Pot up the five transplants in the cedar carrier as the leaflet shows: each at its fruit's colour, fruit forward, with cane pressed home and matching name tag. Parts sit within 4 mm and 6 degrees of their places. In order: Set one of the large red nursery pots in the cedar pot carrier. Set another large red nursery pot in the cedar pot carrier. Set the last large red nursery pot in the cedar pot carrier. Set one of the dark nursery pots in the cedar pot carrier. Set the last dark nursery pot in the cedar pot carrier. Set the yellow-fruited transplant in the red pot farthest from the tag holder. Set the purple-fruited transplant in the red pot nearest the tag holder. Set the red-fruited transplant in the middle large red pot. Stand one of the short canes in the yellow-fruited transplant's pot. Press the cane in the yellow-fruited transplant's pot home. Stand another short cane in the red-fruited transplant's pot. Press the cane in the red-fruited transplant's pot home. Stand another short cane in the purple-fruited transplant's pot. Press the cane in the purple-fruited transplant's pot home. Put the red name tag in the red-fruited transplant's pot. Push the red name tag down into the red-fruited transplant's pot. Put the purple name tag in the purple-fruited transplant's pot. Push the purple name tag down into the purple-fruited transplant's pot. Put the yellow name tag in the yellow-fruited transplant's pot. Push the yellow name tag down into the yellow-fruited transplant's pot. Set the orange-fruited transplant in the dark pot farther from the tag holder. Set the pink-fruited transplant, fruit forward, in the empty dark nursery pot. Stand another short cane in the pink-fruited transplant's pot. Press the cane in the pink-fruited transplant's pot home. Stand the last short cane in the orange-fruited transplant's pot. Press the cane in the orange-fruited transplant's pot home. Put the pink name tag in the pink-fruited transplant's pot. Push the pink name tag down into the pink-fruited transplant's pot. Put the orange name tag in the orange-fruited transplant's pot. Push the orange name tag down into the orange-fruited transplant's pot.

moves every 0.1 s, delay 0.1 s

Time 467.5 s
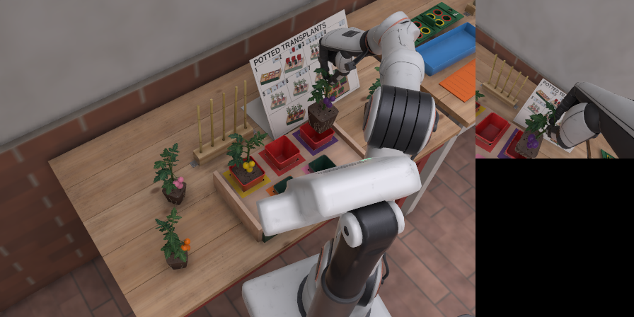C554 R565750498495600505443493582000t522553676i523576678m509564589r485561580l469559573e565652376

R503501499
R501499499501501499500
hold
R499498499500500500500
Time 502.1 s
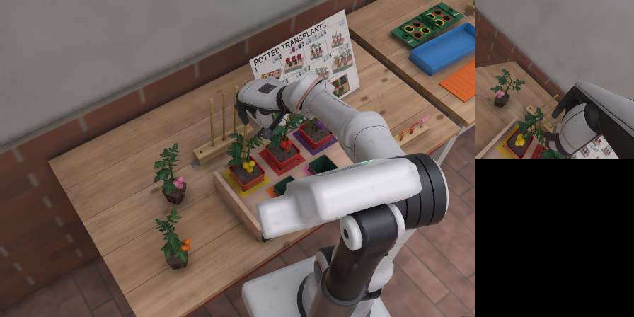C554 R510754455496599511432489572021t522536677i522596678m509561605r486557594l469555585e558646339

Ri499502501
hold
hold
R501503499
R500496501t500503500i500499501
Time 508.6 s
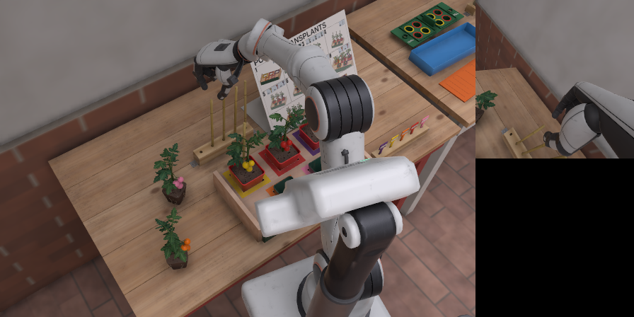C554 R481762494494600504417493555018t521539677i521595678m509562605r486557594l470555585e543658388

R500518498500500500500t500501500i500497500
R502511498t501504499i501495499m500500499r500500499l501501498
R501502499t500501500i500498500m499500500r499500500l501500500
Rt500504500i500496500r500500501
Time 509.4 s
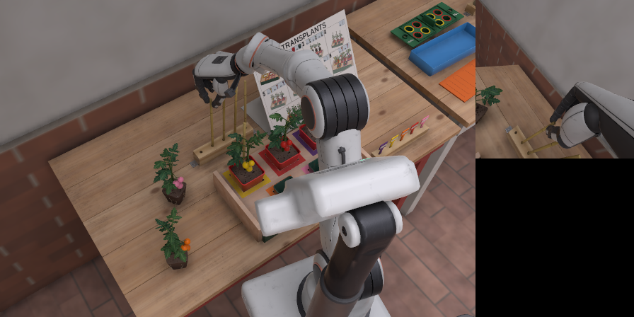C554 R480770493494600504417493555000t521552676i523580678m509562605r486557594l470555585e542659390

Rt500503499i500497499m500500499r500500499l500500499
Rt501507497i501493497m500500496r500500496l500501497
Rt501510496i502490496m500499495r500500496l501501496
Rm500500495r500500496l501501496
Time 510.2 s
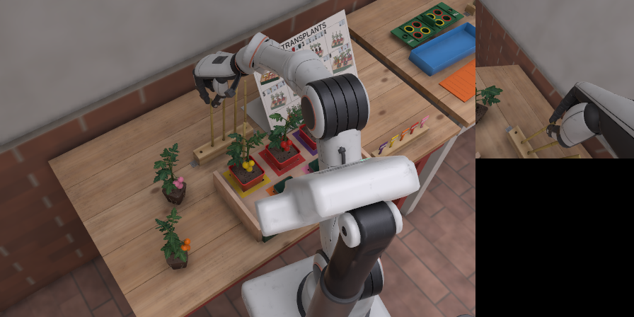C554 R480770492494600504417493555000t521554676i523578678m509562598r486557588l470557579e542659390

R501487499m500500496r500501496l500501497
R501476499m500500496r499501496l500501497
R501467497
R501463495500501500500m500501497r499502498l500501498
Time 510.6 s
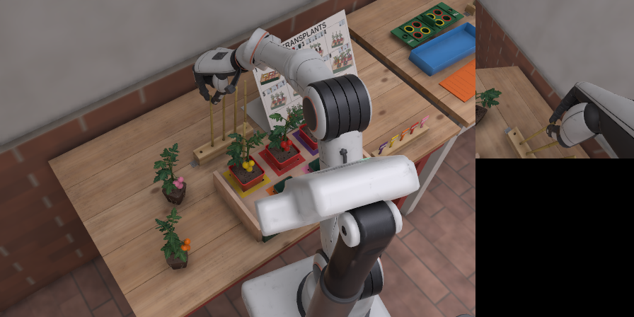C554 R480765492494600504417493555000t521554676i523578678m509562592r486558582l469559574e543658388

R502456491
R504452487499502500500
R504449486499503500500m500501499r500502499
R504449486500503500500
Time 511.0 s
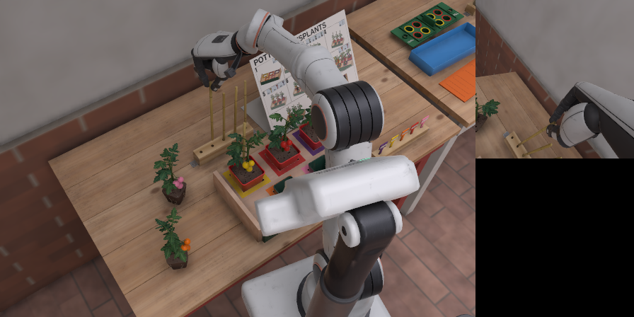C554 R481747489494600504418492557000t521554676i523578678m509563590r485560580l469560573e546653378

R504449486500502499500
R504449485499502499500
R504450485499502500500
R504449485499502500500
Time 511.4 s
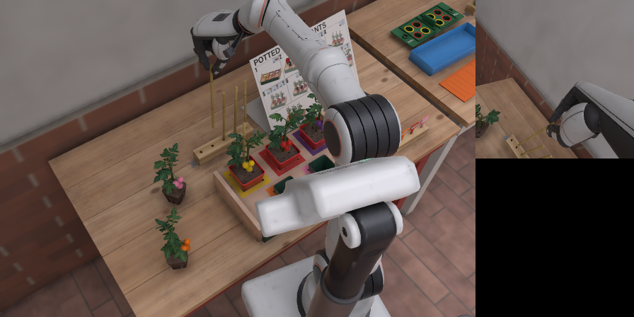C554 R482725483494600505421492560000t521554676i523578678m509564589r486561580l469560572e549649367

R506451485499503499500
R510451485499503499500
R519455484499503500500
R529461484499503500500
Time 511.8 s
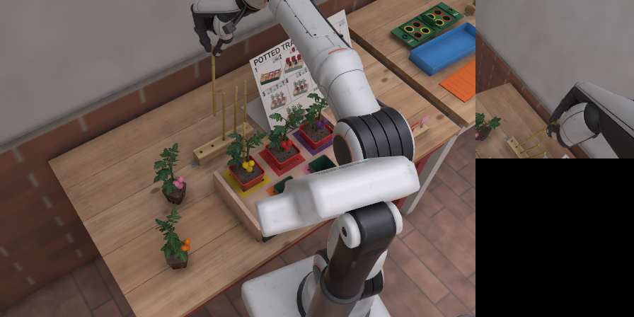C554 R485703477495600505423493564000t521554676i523578678m509564589r486561580l469560572e552647359

R539473484499503500500
R546484486499502499500
R550494489499502499500
R551500494499503499500
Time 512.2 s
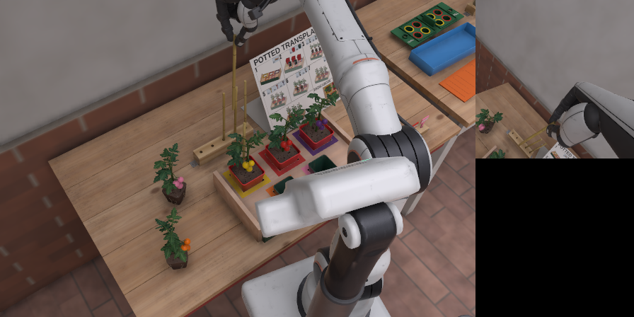C554 R501691470494600506426492567000t521554676i523578678m509564589r486561580l469560572e556646349

R551506502499503499500
R549510510499503499500
R544514519
R537515524499502499500
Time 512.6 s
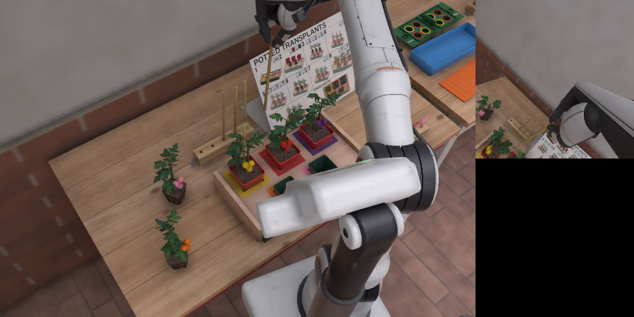C554 R522692471494600506430492570000t521554676i523578678m509564589r486561580l469560572e556646346

R527514523499502499500
R517510517
R508505509500501499500
Rt503510497
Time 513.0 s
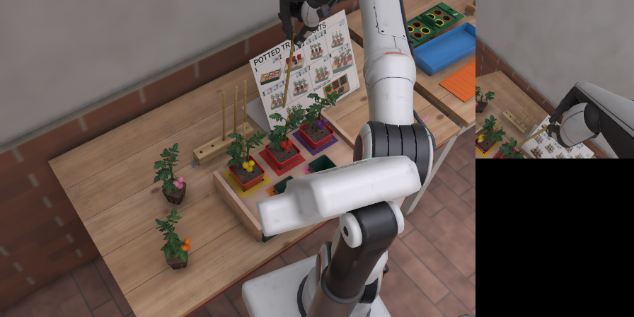C554 R534698480494600505431493572000t521554676i523578678m509564589r486561580l469560572e557646355

hold
hold
hold
hold
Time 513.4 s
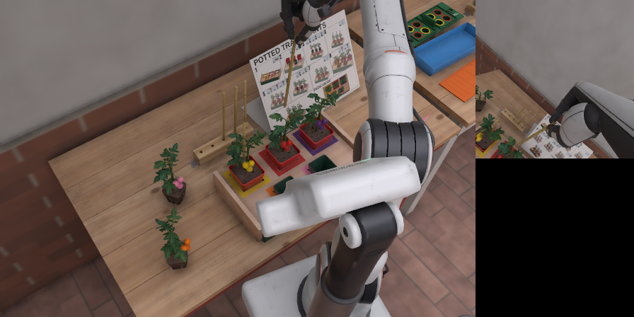C554 R535698481495600505431493572000t522554676i523578678m509564589r486561580l469560572e557646355

hold
R497512496503500498500
R494525493505500497500
R494537494
R498544497
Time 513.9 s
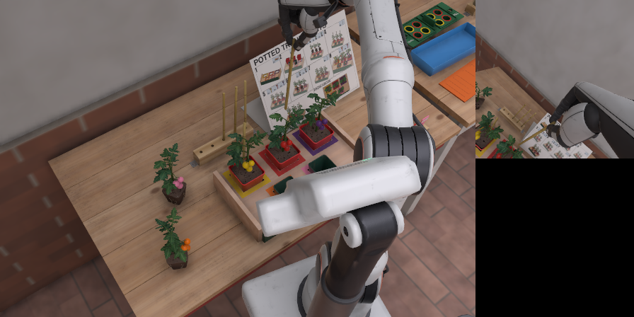C554 R534702481497600507431493572000t522554676i523578678m509564589r486561580l469560572e557646352

R501550499
R501548500
R501547499
R500545499
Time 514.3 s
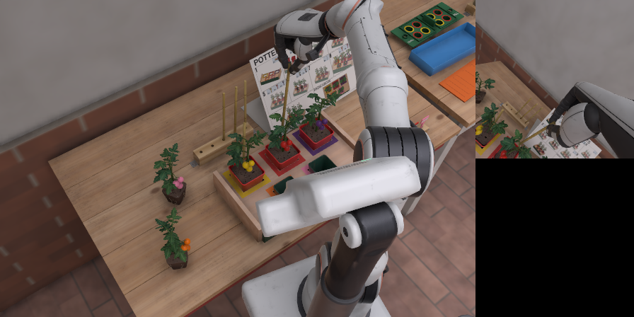C554 R533725480498600509431492572000t522554676i523578678m509564589r486561580l469560572e557646352

R501536499
R501526499
R501513499
hold
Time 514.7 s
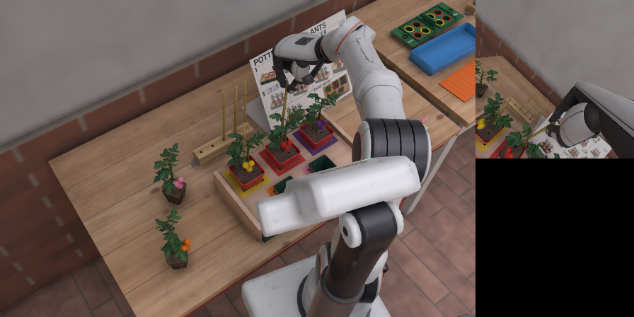C554 R533741480498600509431492572000t522554676i523578678m509564589r486561580l469560572e557646356

R500499499
hold
hold
hold
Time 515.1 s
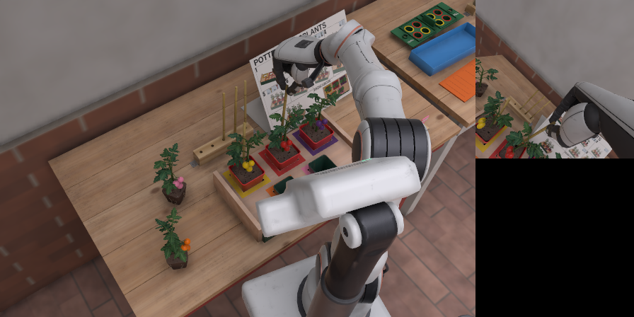C554 R533742480498600509431492572000t522554676i523578678m509564589r486561580l469560572e557647356

hold
R500507499
R500514499
R500516500
R500511500
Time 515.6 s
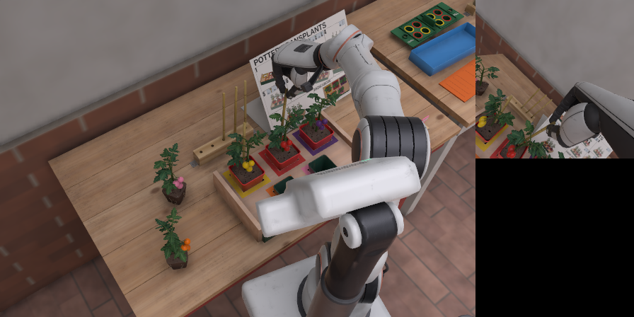C554 R533746480498600509431492572000t522554676i523578678m509564589r486561580l469560572e557647357

R500509499
R500507499
R500504499
hold
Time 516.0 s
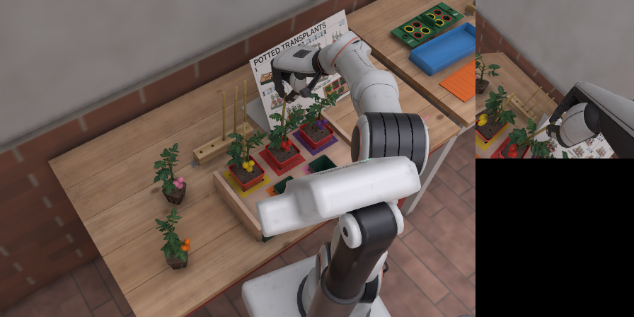C554 R533750480498600509431492572000t522554676i523578678m509564589r486561580l469560572e557647359

hold
R501511499
R501522500
R500522500
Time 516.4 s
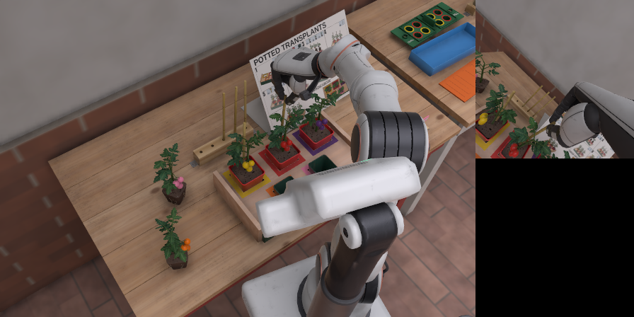C554 R533754480498600509431492572000t522554676i523578678m509564589r486561580l469560572e557647360

R500515499t502508498i501493498
R500508498t501503499i500498499
Rt500499500i500501500
Rt500498500i500501500
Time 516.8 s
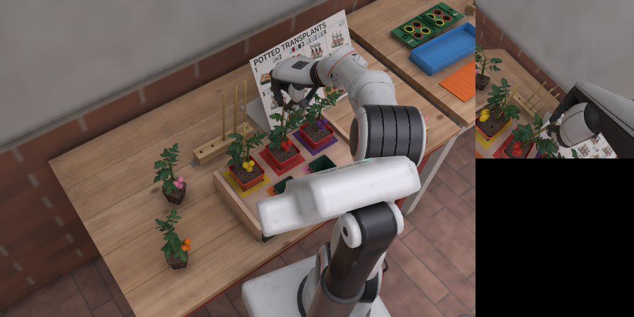C554 R533759480498600509431492572000t522554676i523579678m509564589r486561580l469560572e557648363

Rt500498500i500502500
Rt500498500
Rt500495500i499506500m500499502r500499502l500499502
Rt500489500i498512500m500500503r500500505l500500504
Rt500486500i498515500m500498509r500497508l500498505
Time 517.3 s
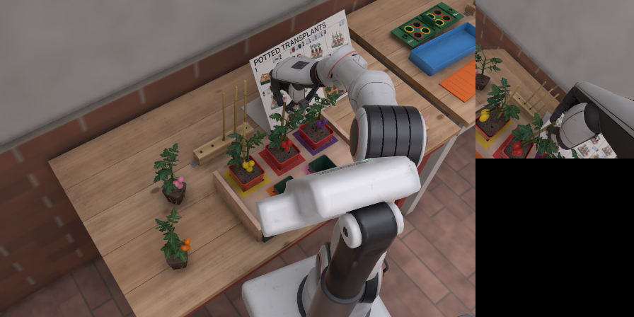C554 R533759480498600509431492572002t521550676i523582678m509564590r486561580l469559573e557648363

Rm500499506r500499504l501497508
Rm499499509r500496506
Rm499500508r500497505l501498504
R501498500l501500502
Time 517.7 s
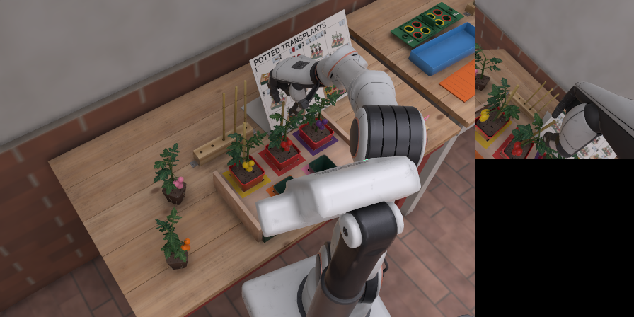C554 R533759480498600509431492572022t521536676i521597678m509562599r486558588l469556582e557648363

R501492499r500500503l501500502
R501487499m500500502r500501502
R502485497m500500501
R504487495r500501501
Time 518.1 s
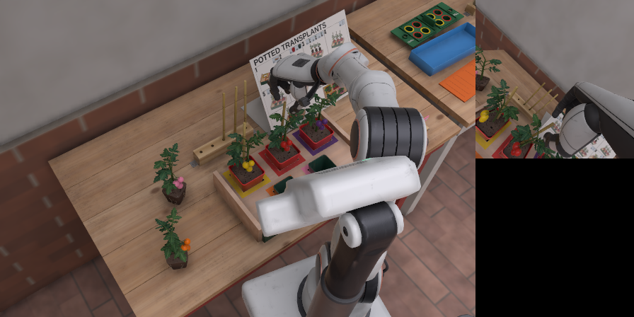C554 R533757480498600509431492572023t521536676i521598678m509562605r486556593l470556584e557647362

R506491493
R508495491
R509499490
R509501490
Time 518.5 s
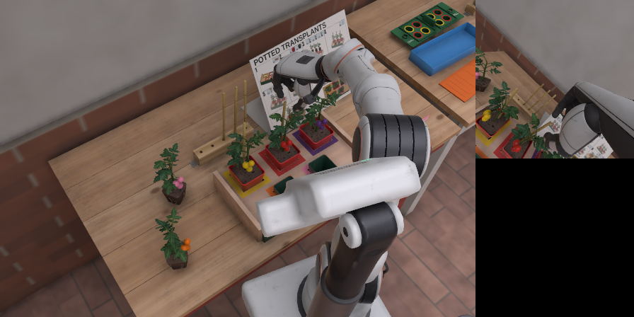C554 R535753477498600509431491572023t521536676i521598678m509561605r486557594l470556584e557647358

R507505493
R503509496
R501511498
R501511499
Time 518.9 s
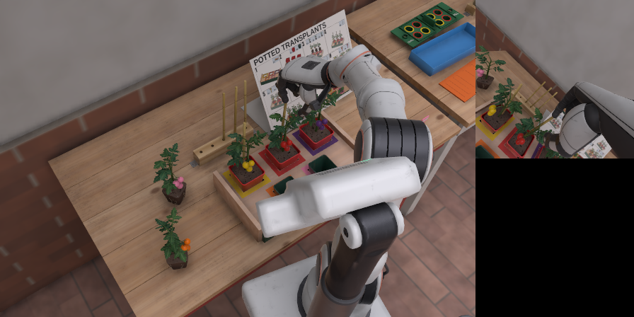C554 R538754474497600510431491572022t521536676i521597678m509561605r486557594l470556584e558647356

R500512499i500500501
hold
hold
Ri500501501
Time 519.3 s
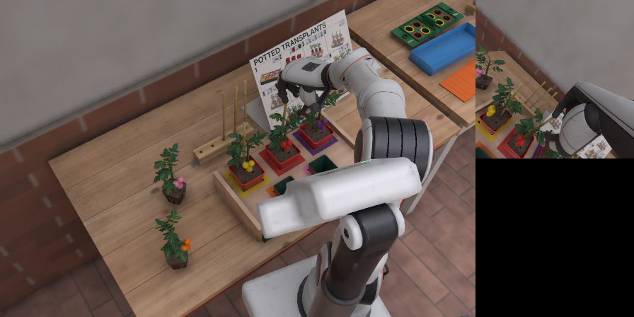C554 R538755475496599511431489572022t521536676i521597677m509561605r486557594l470556584e558646357

hold
hold
R501502499
R499494500t500502501i500499501
R494493508t500507500i500492500
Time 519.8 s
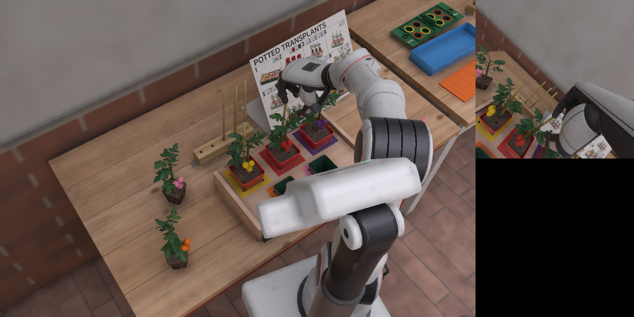C554 R538755474496599511431489572022t521536676i521597678m509561605r486557594l470556584e558647356

R488495516t500512500i500486500
R488504516t500512500i501486500
R492511510t500510500i501493499
R496515504t500503500i501495499
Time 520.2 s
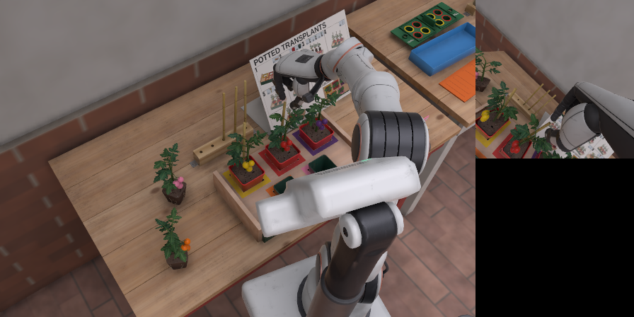C554 R534754480498600509431492572005t521547677i522585679m509562605r486557594l470556584e557647361

R499515501t500499500
R501510499t500502499i500495499m500500499r500500499l500500499
Rt501507498i501492498m500500495r500500496l500500496
Rt501509497i501491497r500500496l501501496
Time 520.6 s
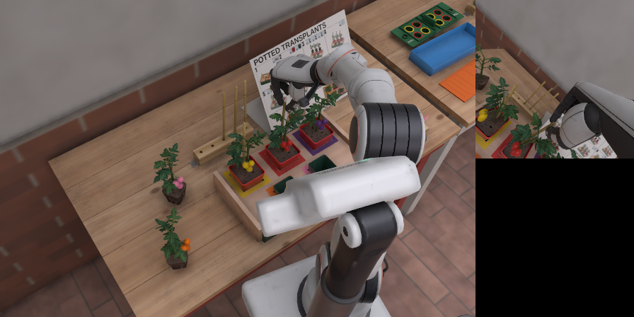C554 R533760481498600509431492572000t521550677i523580678m509562605r486557594l470556584e557648365

Rm500500495r500500496l501501496
Rm500500496r500500496l501501496
Rm500500496r500500496
Rm500500496r500501496l500501497
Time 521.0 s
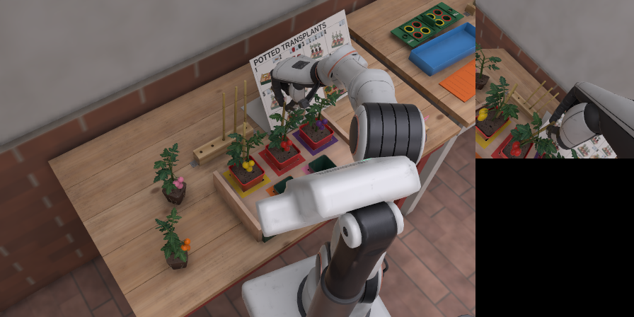C554 R533760481498600509431492572000t522552676i523577677m509562599r486557588l470557579e557648365

Rm500500496r500501496l500501497
Rm500500496r500501496l500501497
Rm500500496r499501496l500501497
Rt501506499i501495499m500500496
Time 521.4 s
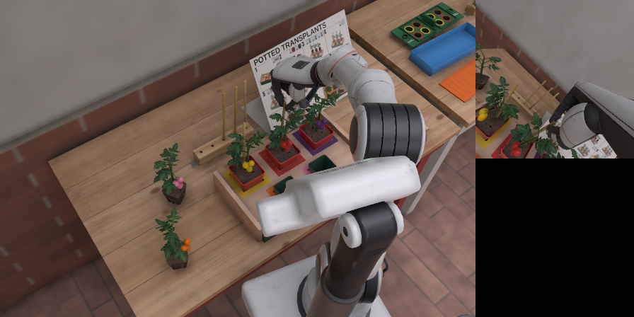C554 R533760481498600509431492572000t522552676i523577677m509562594r486558583l470558575e557648365

R500497499t500504499i500497499m500501497r499502498
R500495499t500502500i500498500m500501499r500502500
R500494500t500502500i500499500m500500502r500501502l501499502
R500495500t500501500m500499504r500500504l501499503
